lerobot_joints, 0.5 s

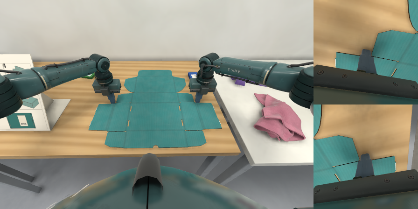R joints 84 33 -100 67 -91 76 -142, 571 -235 12, 1 -1 -100, -5 -100 1, 0. L joints 82 27 -96 62 88 -78 33, 585 196 12, 1 0 -100, -4 -100 0, 0. Torso joints 349. Base. Head -3 47. Camera 109 -4 477, 69 -3 -73, -5 -100 0
{"right_j1.pos": 83.9, "right_j2.pos": 33.0, "right_j3.pos": -99.5, "right_j4.pos": 67.3, "right_j5.pos": -90.6, "right_j6.pos": 76.4, "right_j7.pos": -142.2, "right_grip.pos": 0, "left_j1.pos": 82.2, "left_j2.pos": 26.7, "left_j3.pos": -96.4, "left_j4.pos": 61.6, "left_j5.pos": 88.4, "left_j6.pos": -77.5, "left_j7.pos": 33.3, "left_grip.pos": 0, "t1.pos": 348.6, "forward.pos": 0.0, "left.pos": 0.0, "turn_left.pos": 0.0, "pan.pos": -2.8, "tilt.pos": 46.5}

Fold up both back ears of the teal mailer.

{"right_j1.pos": 84.2, "right_j2.pos": 39.3, "right_j3.pos": -100.5, "right_j4.pos": 80.8, "right_j5.pos": -92.7, "right_j6.pos": 75.9, "right_j7.pos": -134.8, "right_grip.pos": 0, "left_j1.pos": 82.1, "left_j2.pos": 33.7, "left_j3.pos": -96.5, "left_j4.pos": 76.1, "left_j5.pos": 86.3, "left_j6.pos": -77.5, "left_j7.pos": 41.0, "left_grip.pos": 0, "t1.pos": 348.6, "forward.pos": 0.2, "left.pos": 0.0, "turn_left.pos": 0.0, "pan.pos": -2.9, "tilt.pos": 46.5}
